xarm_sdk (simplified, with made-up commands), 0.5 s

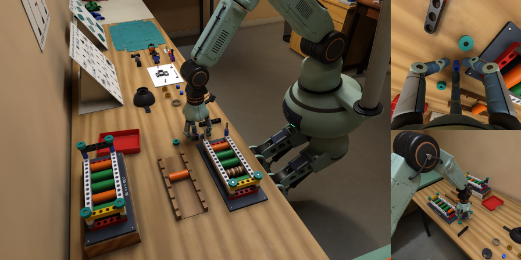R 467 75 16, 0 0 -100, -7 100 0, 28, tips 0 -23 146, 19 11 147, -19 11 147. Base. Camera 647 838 683, -17 -75 -64, -97 25 -3
arm.set_servo_cartesian([466.8, 74.7, 16.4, -179.8, 0.0, -176.1])
arm.set_gripper_position(170)
arm.move_thumb(0.0, -22.6, 146.5)
arm.move_index(19.0, 11.0, 146.5)
arm.move_middle(-19.2, 10.7, 146.8)
base.move(0.0, 0.0, 0.0)

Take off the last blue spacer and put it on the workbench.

arm.set_servo_cartesian([463.1, 77.2, 44.9, -179.8, 0.0, -176.1])
arm.set_gripper_position(195)
arm.move_thumb(0.0, -24.7, 146.4)
arm.move_index(21.5, 12.3, 146.5)
arm.move_middle(-20.8, 12.1, 146.8)
base.move(0.0, 0.1, 0.0)
